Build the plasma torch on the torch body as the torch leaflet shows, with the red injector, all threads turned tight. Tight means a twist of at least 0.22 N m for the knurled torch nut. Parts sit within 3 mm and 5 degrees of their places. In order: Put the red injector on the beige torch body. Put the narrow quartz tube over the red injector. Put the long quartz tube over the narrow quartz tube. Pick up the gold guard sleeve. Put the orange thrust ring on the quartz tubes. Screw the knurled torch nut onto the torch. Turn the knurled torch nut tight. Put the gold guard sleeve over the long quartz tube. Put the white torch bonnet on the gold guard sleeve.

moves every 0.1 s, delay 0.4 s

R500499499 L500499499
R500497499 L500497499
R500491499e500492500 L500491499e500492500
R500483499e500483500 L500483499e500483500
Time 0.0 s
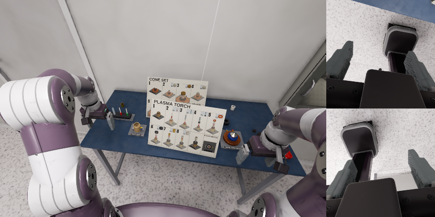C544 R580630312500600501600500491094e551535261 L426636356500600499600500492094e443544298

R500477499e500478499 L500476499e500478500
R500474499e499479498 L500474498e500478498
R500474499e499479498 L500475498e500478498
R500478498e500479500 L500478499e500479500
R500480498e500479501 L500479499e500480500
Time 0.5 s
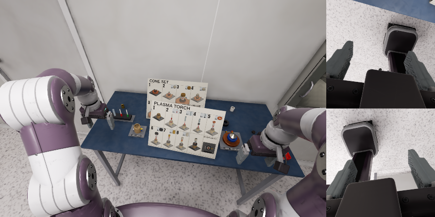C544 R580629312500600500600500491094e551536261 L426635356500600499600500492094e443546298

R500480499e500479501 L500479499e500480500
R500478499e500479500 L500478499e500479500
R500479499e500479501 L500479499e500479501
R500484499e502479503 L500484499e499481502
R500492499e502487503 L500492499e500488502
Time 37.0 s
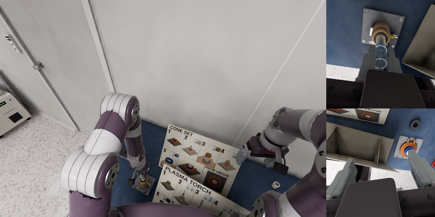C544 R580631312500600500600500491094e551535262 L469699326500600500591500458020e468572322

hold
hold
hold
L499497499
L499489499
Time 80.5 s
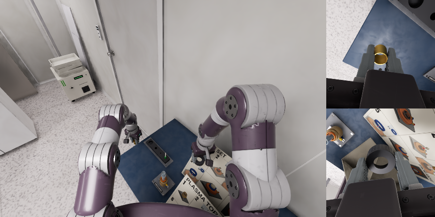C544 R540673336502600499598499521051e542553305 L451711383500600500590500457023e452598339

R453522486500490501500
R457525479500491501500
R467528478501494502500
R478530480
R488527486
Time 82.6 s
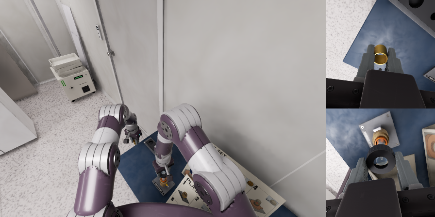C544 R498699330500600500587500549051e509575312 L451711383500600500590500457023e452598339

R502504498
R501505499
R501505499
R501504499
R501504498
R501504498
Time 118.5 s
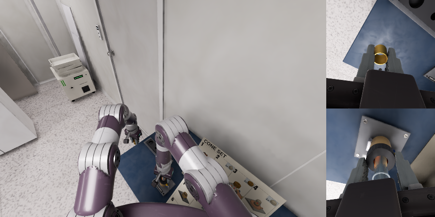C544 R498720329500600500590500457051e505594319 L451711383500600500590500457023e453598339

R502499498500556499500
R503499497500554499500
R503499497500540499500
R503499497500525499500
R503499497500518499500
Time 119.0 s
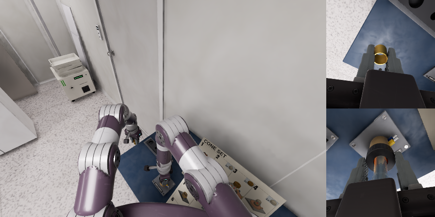C544 R498720329499600500519500402051e505594319 L451711383500600500590500457023e453598339

R501499498500497500500
hold
hold
hold
hold
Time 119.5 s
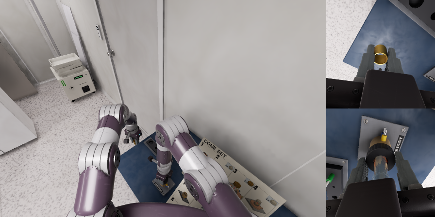C544 R498720330499600500457500410051e505594319 L451711383500600500590500457023e453598339

R501499499500498500526
hold
hold
hold
R500497499
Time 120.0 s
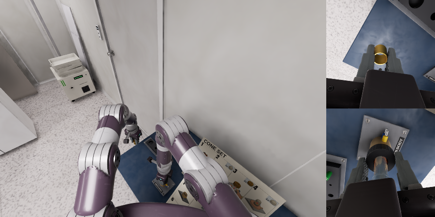C544 R498720329499600501463500407050e505594319 L451711383500600500590500457023e452598339

R501488499
R501476499
R501461499
R501451500
R503452502500499500500
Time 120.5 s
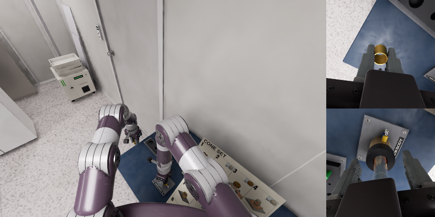C544 R498720329499600500464500407076e505594319 L451711383500600500590500457023e452598339

R507459506500498500497
R518463515499495500500
R530465523499491500497
R541469522500489499500
R547474516500489499500
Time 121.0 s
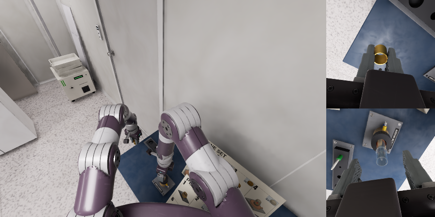C544 R499698330498600501465500406076e510576313 L451711383500600500590500457023e452598339

R551478506500488499500
R553481498500488500496
R554485490500489499500
R554488484500489499500
R552491478500488499500
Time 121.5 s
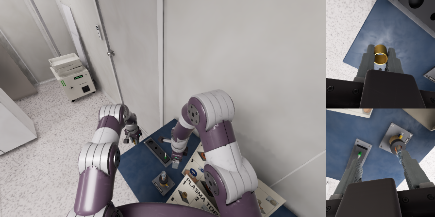C544 R515683339498600500479500402072e526562311 L451711383500600500590500457023e452598339

R551493474500488499496
R549495471500489499500
R548496467499489499500 L502498497
R546497465499489499500 L507494491500502500500
R545498464500488499495 L514490483500504500500
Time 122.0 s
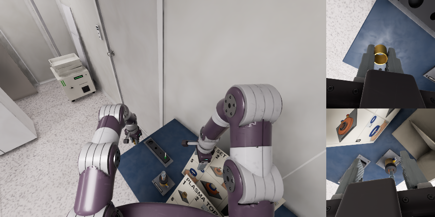C544 R545675333498600501503501400064e545554306 L451711383500600500590500457023e452598339

R545500463500488499500 L523484472500506500500
R544501462500489499500 L531479463500508500500
R544502461500489499500 L534478459499509500500
R544503461500488499500 L535479459499509500500
R542505461499488499500 L535480459499509499500
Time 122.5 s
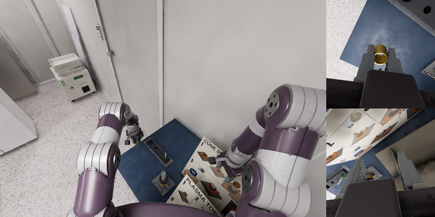C544 R570674316498600501525502403059e562549298 L455708378500600501589501454023e454595337

R542506461499489499500 L535481459499509499500
R542507461499489499500 L535482459499508500500
R541508462499489499500 L535484458499509500500
R542509463500488499500 L535486457499509499500
R543510463500489499500 L535490458499508499500
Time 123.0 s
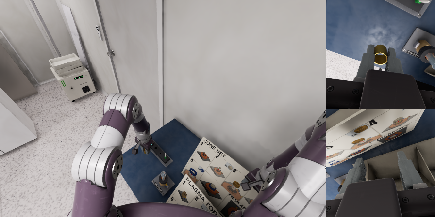C544 R593675297498600501545502410059e580549287 L473697358500600501580501440023e466578329

R543511464499490499500 L531498462498508499500
R544513466499491498500 L525506469498507499500
R544515469 L515512482499505499500
R544517471 L506514492
R544519473499500499500 L501509498
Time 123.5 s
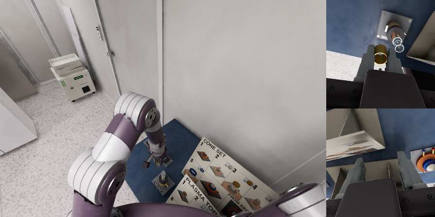C544 R615680278497600502562503421059e596555272 L492690336499600501570501428023e479567316

R545521474
R545525477
R544529479
R543532483 L499499499
R541535487
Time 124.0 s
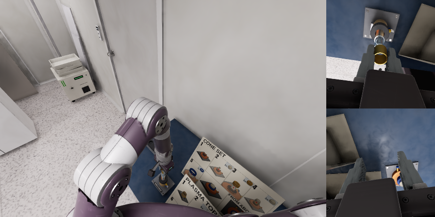C544 R639689263498600501567502426059e610567261 L498695330500600500566500424023e487571313

R536540491 L498499500500501500500
R531544493
R524546496
R517543499 L499500499
R509533500
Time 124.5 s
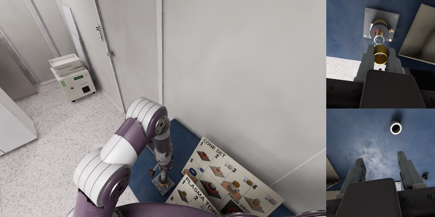C544 R662706255497600501567502425059e622589255 L498695330500600500565500424023e486570314

R504520500
R501509500
hold
hold
hold
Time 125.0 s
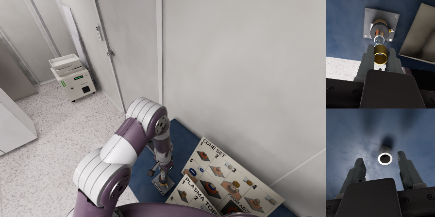C544 R672727253497600501567502425059e626616254 L497695330500600500565500424023e486570314

hold
hold
R497499500
hold
hold
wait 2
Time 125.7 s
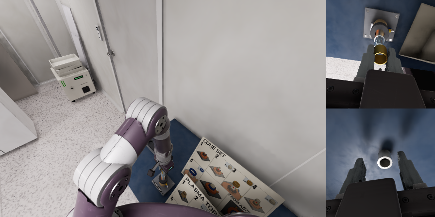C544 R672728254499600501567501425059e626619254 L497695330500600500565500424023e486570314

L497501500
L496503499
L497504499
L498504500
L499503500
L499502499
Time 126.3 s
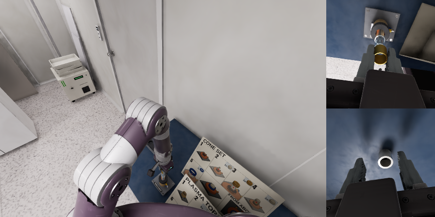C544 R672728254499600501567501425059e626619254 L497696330500600500565500424023e486571314

L499502499
L499502499
L499503499
L499504499
L499505499
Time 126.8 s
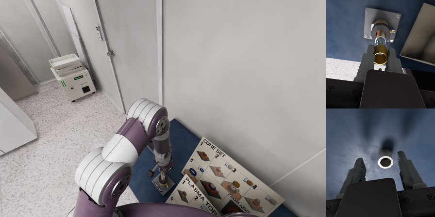C544 R672728254499600500567501425059e626619254 L497698330500600500565500424023e486572315

L499505499
L499504499
L499504499
L499505499
L499505499
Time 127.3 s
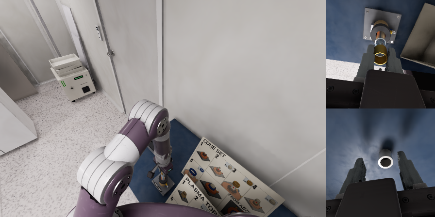C544 R672728254499600500567501425059e626619254 L497700330500600500565500424023e487574315

L499505499
L499505499
L499504499
L499504499
L499505499
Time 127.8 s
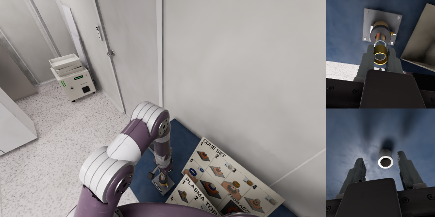C544 R672728254499600500567501425059e626619254 L497703330500600500565500424023e488577317

L499505499
L499503499
L499502499
hold
L499501499
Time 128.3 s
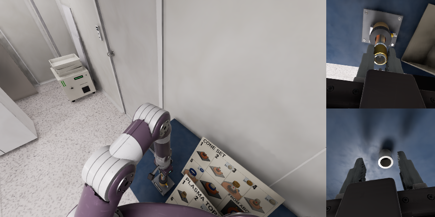C544 R672728254499600500567501425059e626619254 L497706330500600500565500424023e489579318

L499502500
hold
L499499499
hold
hold
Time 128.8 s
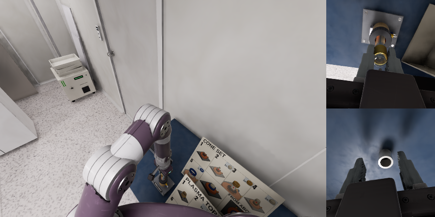C544 R672728254499600500567501425059e626619254 L497707330500600500565500424023e489581318

hold
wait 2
R497500495 L499500499500500500525
R496502490500500500489
R496507491
R497513494500500500486 L499499500
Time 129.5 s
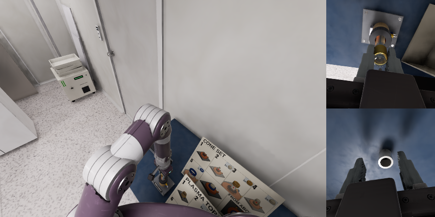C544 R672728254499600500567501425059e626619254 L497707330500600500565500424023e489581318

R498514497
R499513499
R499508500
hold
R499500499
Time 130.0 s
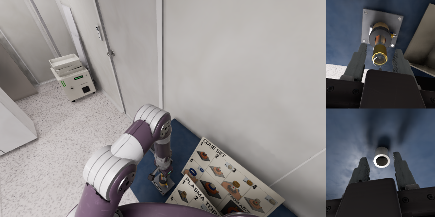C544 R671732251498600501567501425045e626622252 L497707330500600500565500424048e489581318

R499499499
hold
R499498500500500500460
R499499500500500500460
R499499500500500499460
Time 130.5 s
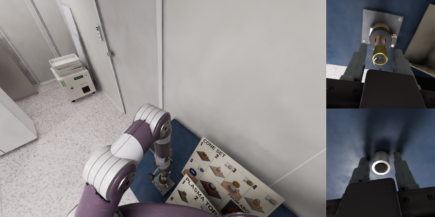C544 R671736250498600500567501426045e625626252 L497707330500600500565500424048e489581318

R499499499500500499490
R499499499500500500490
R499499499500500500490
hold
R498499500
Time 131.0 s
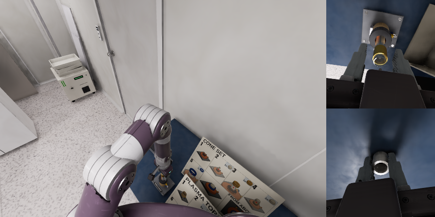C544 R671736250499600500567501425028e625626252 L497707330500600500565500424048e489581318

hold
hold
hold
hold
hold
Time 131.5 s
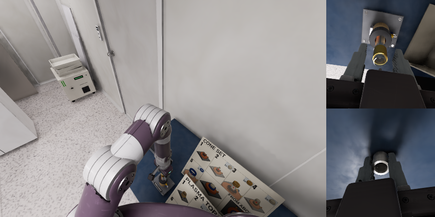C544 R671736250499600500567501425028e625626252 L497707330500600500565500424048e489581318

L498500499
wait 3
R498489499 L499490500
R497477499 L498481500
R494461499 L496476502
R488451499 L494475508
R482447501 L488478522
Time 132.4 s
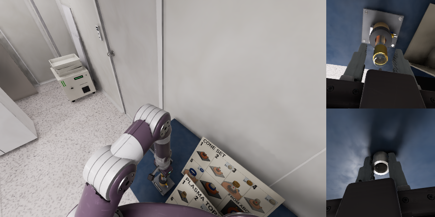C544 R671736250499600500567501426028e625626252 L497707330500600500565500424048e489581318

R476449504 L482483536
R471452507 L478489544
R467455510 L476494546
R463459513 L476497547
R461462515 L477499546
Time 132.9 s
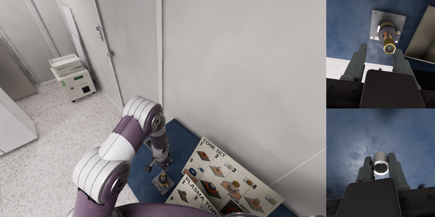C544 R665714251500600500567500425028e625602252 L493695337500600500565500424048e483571317

R458466518 L478500543
R457470521 L480500539
R457474523 L485501529
R457476526 L490501518
R456479528501501501500
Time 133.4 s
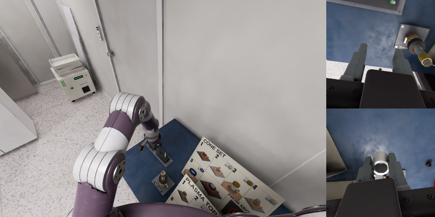C544 R647692257500600500567500425028e616575255 L482692361501600499565499424048e472574325

R456482529 L498499501
R456485530
R456486532
R456488534
R457490535
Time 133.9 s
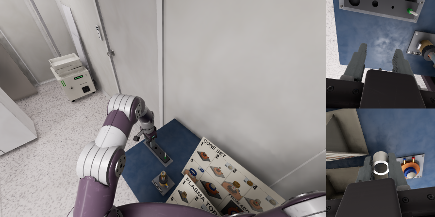C544 R625679271500600500566500425028e601558264 L477693371500600499565499424048e467580330

R457491535
R458492535
R458494535
R457495536500500501500
R457496537
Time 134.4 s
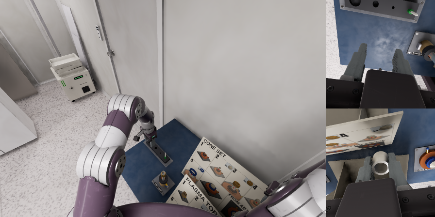C544 R602673289500600500566500425028e586550276 L477693371500600500565500424048e468580330

R457498537501500500500
R456499535
R456500534
R455501534
R454502533
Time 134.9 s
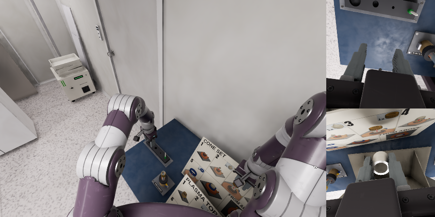C544 R580671308500600499566499425028e570547289 L477693371500600500565500424048e468579330

R453503531
R452504529
R451506526
R450507523501501501500
R449509519
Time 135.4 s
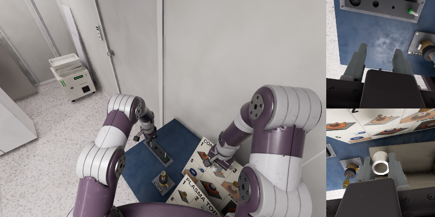C544 R557672326501600499566499425028e554550299 L477693371500600500565500424048e468579330

R447511515
R446513507
R447515501
R449518492
R452521485
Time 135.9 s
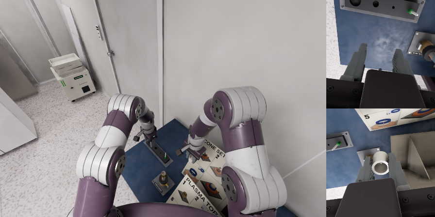C544 R531676338501600500565499424028e538556307 L477693371500600500565500424048e468579330

R460524479
R469526477
R482523483
R493517491
R498509497
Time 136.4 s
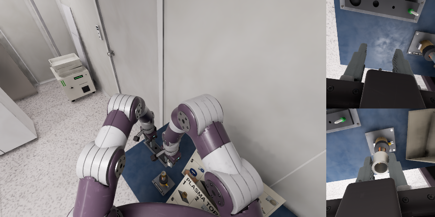C544 R504686336501600500565500424028e520565309 L477693371500600500565500424048e468579330

hold
L501499499
R501499498
hold
hold
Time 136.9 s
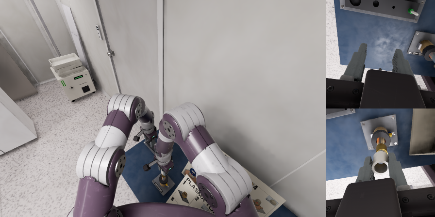C544 R498695330500600500565500424028e511573310 L477693371500600500565500424048e468579330

L501499499
R501500498 L502499498
hold
R501499499
hold
hold
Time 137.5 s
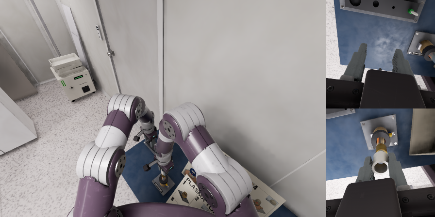C544 R498695330500600500565500424028e511572310 L477693371500600500565500424048e468579330

R500500498
R500502498 L501499499
R501504498
R501504499
R501504499
R500504499
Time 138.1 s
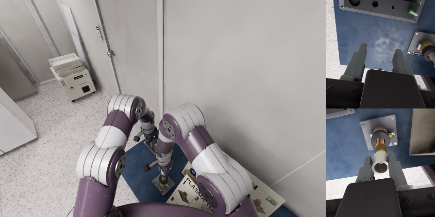C544 R498696330500600500565500424028e511573310 L477693371500600500565500424048e469579330

R500504499
R500503499
hold
R501501499
R501502499
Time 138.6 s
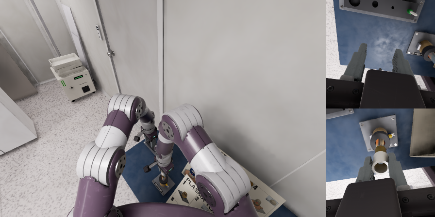C544 R498698330500600500565500424028e510575311 L478693371500600500565500424048e469579330

R501504498
R501504498
R501505499
R500505499
R500505499
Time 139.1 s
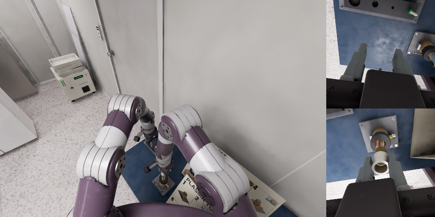C544 R498700330500600500565500424028e510576312 L478693371500600500565500424048e469579330

R501504499
R501503499
R500502499
R500502499
R501502499
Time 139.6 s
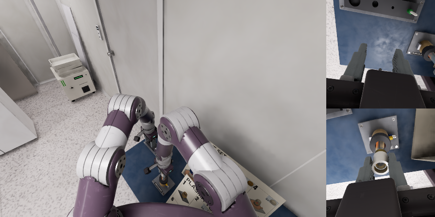C544 R498703330500600500565500424028e509579313 L478693371500600500565500424048e469579330

R501502499
R501502499
R500502499
hold
R501501499
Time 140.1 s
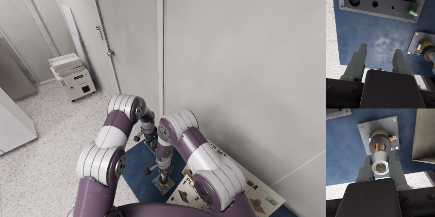C544 R498705330500600500565500424028e509580313 L478693371500600500565500424048e469579330

R501501499
R501499499
hold
hold
hold
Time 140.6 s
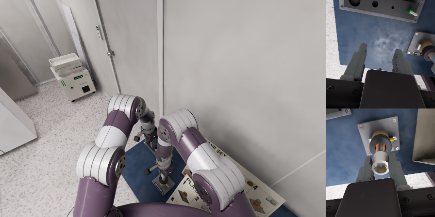C544 R498706330500600500565500424028e508581314 L478693371500600500565500424048e469579330

hold
hold
R500499499500500500525
hold
hold
R501500498
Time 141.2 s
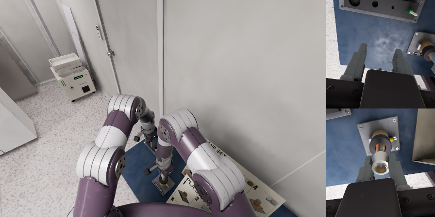C544 R498706330500600500565500424028e508581314 L478693371500600500565500424048e469579330

R501499498
R501493499
R500484499
R499470498
R497457496
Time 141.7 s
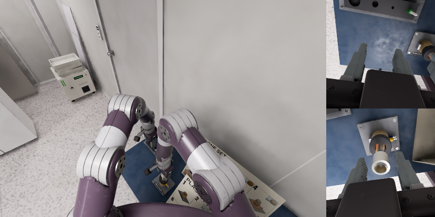C544 R498706330500600500565500424053e508581314 L478693371500600500565500424048e469579330

R493454492
R489459487
R488470487
R490480490
R495490494
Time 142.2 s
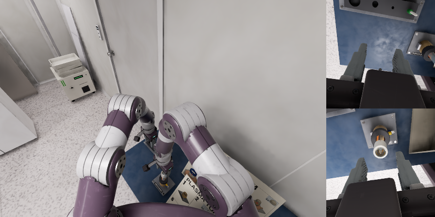C544 R497691329500600500565501424053e511571309 L478693371500600500565500424048e469579329

hold
hold
hold
hold
hold
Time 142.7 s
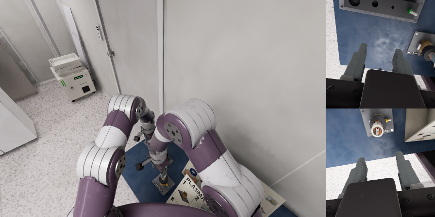C544 R492680324500600500565500424053e512560300 L478693371500600500565500424048e469579330

hold
R500499499
hold
hold
hold
